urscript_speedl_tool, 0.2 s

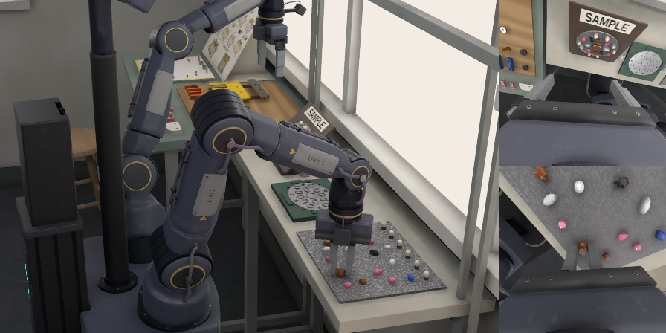R 194 840 1364, -1 100 0, 98 1 -22, 19. L 59 598 1988, 0 100 0, 37 0 -93, 110. Base. Camera 857, 0 41 91, 100 -1 0

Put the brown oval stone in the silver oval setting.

speedl(in_tool([0.004, 0.001, -0.084, 0.00, 0.00, 0.00]), a=5) # right
rq_move(255) # right
speedl(in_tool([0.000, 0.000, 0.000, 0.00, 0.00, 0.00]), a=5) # left
rq_move(0) # left
set_base([0.000, 0.000, 0.00])
